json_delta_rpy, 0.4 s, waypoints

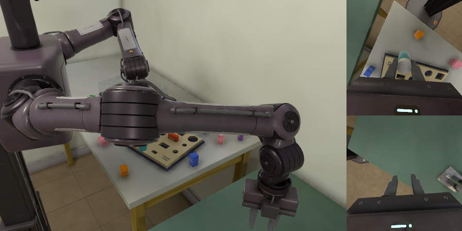R 550 -489 221, 0 0 -100, 84 -54 0, 33. L 369 22 169, 0 0 -100, -69 73 0, 33. Base. Camera 210 -814 771, 28 81 -51, 95 -31 2

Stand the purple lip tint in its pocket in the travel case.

{"right": {"position": {"x": 0.2, "y": 0.2, "z": 0.1}}, "left": {"position": {"x": 0.2, "y": 0.2, "z": 0.1}, "grip": 0.26}, "base": {"forward": 12.4, "left": 13.4, "turn_left": 1.6}}
